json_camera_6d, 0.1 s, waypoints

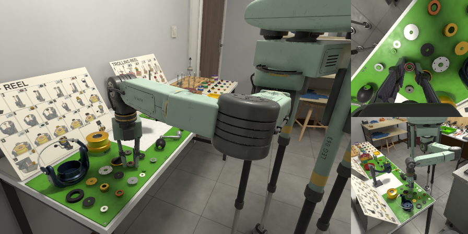R -149 141 671, -1 91 40, -95 12 -29, 24. Base. Camera 431, 1 -91 -41
{"arm": {"position": [-0.149, 0.141, 0.671], "rotation": [0.313, 0.388, -0.867, -0.950, 0.117, -0.290], "gripper": 0.024}, "base": [0.000, 0.000, 0.000]}

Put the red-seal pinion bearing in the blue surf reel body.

{"arm": {"position": [-0.149, 0.141, 0.671], "rotation": [0.309, 0.389, -0.868, -0.951, 0.122, -0.284], "gripper": 0.018}, "base": [0.000, 0.001, 0.000]}
